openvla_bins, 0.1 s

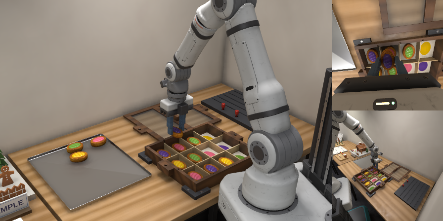R 35 66 1553, -2 89 46, 81 -25 53, 39. Base. Camera 869, 1 -89 -46

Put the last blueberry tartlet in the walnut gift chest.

146 128 130 128 126 127 87 128 128 128
